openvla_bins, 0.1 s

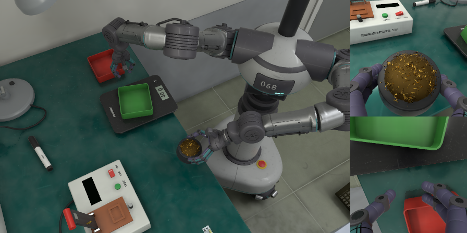R -170 -147 1032, -1 56 83, -92 31 -23, 28, tips 0 -20 96, 8 19 96, -8 19 96. L 44 87 839, -84 36 41, -8 -83 55, 59, tips 0 37 96, 8 -33 97, -8 -35 97. Camera 844, 1 -55 -84

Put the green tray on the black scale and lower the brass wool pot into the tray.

128 133 136 129 130 129 85 128 128 128 128 128 128 128 128 128 128 128 128 128 128 128 137 128 128 128 128 128 128 128 128 128
